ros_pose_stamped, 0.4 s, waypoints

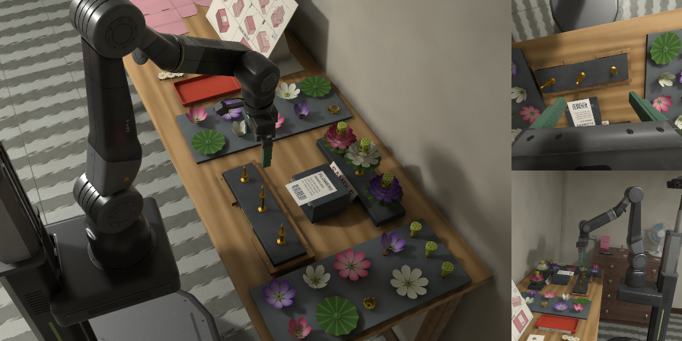R 433 62 1020, 0 0 -100, 0 100 0, 110. Base. Camera 93 -851 2060, 23 61 -76, 94 -34 0
pose: {position: {x: 0.4334, y: 0.0623, z: 1.0196}, orientation: {x: 0.000, y: -1.000, z: 0.000, w: 0.000}}
gripper: {position: 0.1100}
base: {forward: 0.0000, left: 0.0000, turn_left: 0.000}

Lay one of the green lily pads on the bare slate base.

pose: {position: {x: 0.5291, y: 0.1654, z: 0.9988}, orientation: {x: -0.033, y: -0.999, z: -0.003, w: 0.001}}
base: {forward: -0.0001, left: -0.0001, turn_left: 0.000}
